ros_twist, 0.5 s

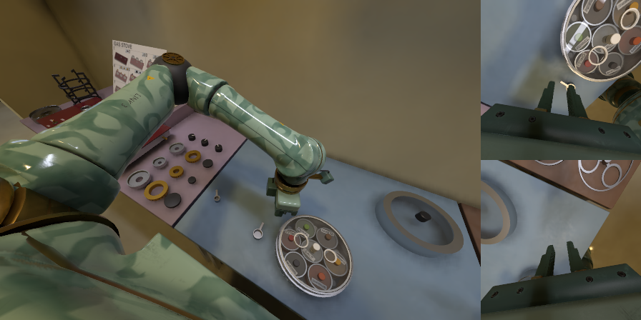R 344 -402 182, -1 0 -100, -82 -57 1, 25. L 368 53 125, 0 1 -100, -93 -37 0, 25. Base. Camera 128 40 552, 59 34 -73, 50 -87 0

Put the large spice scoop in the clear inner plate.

right_twist: {linear: {x: 0.000, y: 0.000, z: 0.000}, angular: {x: 0.00, y: 0.00, z: 0.00}}
right_gripper: {position: 0.025}
left_twist: {linear: {x: -0.037, y: 0.039, z: -0.035}, angular: {x: -0.01, y: 0.00, z: 0.82}}
left_gripper: {position: 0.025}
cmd_vel: {linear: {x: 0.000, y: 0.000}, angular: {z: 0.000}}
